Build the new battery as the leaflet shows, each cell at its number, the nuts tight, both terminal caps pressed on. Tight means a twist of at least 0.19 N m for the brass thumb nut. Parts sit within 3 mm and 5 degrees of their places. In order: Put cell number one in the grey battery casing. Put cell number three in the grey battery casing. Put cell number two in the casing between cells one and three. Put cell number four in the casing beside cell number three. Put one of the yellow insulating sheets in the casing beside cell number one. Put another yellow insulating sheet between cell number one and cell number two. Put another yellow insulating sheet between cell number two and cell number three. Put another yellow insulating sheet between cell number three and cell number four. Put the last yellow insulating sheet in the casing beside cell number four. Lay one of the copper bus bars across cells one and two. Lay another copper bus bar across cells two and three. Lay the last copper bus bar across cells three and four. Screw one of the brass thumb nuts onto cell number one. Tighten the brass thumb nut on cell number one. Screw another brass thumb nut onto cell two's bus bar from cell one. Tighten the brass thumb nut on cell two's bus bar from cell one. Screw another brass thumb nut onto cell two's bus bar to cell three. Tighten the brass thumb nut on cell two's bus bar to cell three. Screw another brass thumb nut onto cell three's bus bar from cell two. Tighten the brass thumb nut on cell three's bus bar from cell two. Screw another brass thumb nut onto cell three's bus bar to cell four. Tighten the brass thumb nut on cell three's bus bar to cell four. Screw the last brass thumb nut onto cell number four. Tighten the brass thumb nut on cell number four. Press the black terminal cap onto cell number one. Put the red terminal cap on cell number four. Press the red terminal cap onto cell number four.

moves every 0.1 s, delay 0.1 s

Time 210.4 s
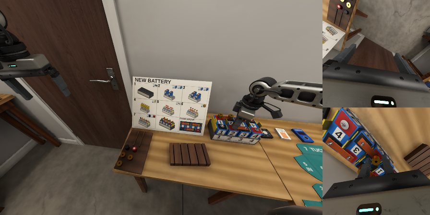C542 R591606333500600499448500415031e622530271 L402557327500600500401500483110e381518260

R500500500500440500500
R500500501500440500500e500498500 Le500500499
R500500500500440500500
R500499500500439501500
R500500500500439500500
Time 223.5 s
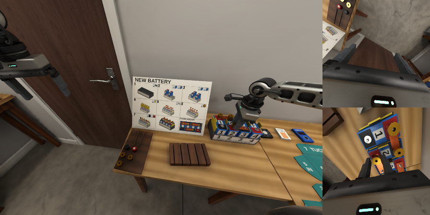C542 R591607333500600500520500598031e622531271 L402557327500600500401500483110e381518260

R500500500500445501478
R500500500500465500500
hold
R500500500500498500500
hold
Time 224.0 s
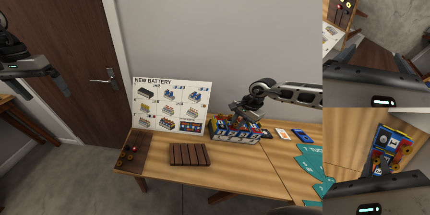C542 R591607333500600500457500590022e622531271 L402557327500600500401500483110e381518260

hold
R500500500500524500500e500497501 Le500500499
R500500500500548500500
R500500500500558500500
R500500500500559500500
R500500500500560500500
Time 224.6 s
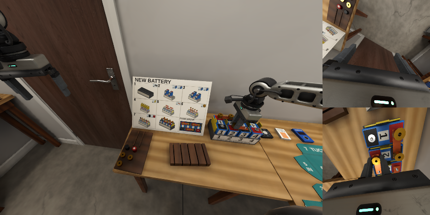C542 R591606333500600500522500598022e622530271 L402557327500600500401500483110e381518260

R500500500500559500500
R500500500500559500500e499497501 Le500500499
R500500500500559500500
R500500500500559500500
R500500500500560500500
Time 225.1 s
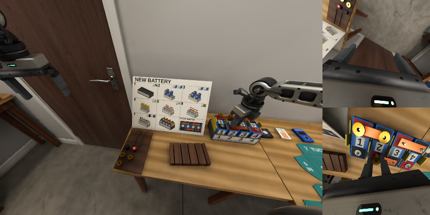C542 R591606333500600500597500526022e622529271 L402556327500600500401500483110e381517260

R500500500500560500500
R500500500500559500500
R500500500500559500500e498498501
R500500500500559500500
R500500500500559500500
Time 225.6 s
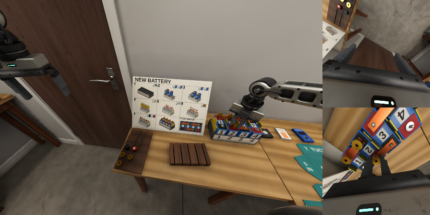C542 R591606333500600500567500426022e622530271 L402556327500600500401500483110e381517260

R500500500500559500500
R500500500500560500500
R501500500500557500500
R501500500500536500500
R500500500500514500500
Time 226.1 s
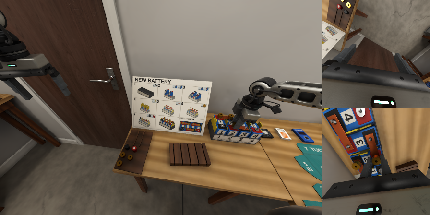C542 R591606333500600500472500404023e622530271 L402556327500600500401500483110e381517260

hold
hold
R500500500500500500510
R500500500500500500509
hold
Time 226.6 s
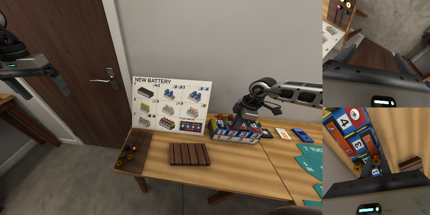C542 R591606333500600500467500406032e622530271 L402556327500600500401500483110e381517260

hold
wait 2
R500492500
R498483499500498500500
R487476497500493500500e500493499
R475475494500486500500e498491504 Le500502501
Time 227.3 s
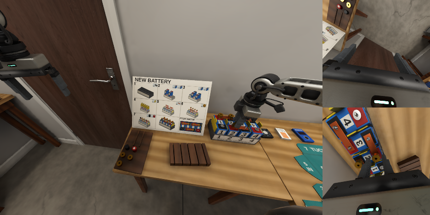C542 R590602333500600500469500405031e622530270 L402556327500600500401500483110e381517260

R458481491500476500500
R445489487499469500500
R438496486499466500500
R437501485500465500500
R437505485500464501500e473489536
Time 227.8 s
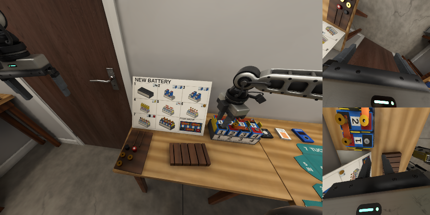C542 R564595327501600500519500402031e618526278 L402556327500600500401500483110e381518260

R438507486500464501500e468490538
R438508486500465500500
R438510485499465500500
R438511485499465501500
R439512486500466501500e449501532
